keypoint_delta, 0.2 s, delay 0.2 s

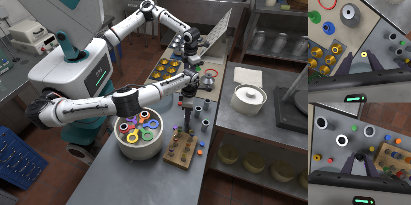R 147 715 556, 7 100 -1, -24 0 -97, 36. L 178 652 796, 6 100 3, 35 0 -94, 54. Base. Camera 1654, -3 73 68, 100 4 0

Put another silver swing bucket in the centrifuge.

R499481499500500495502500505 L504500493499500500502500501 B500500500
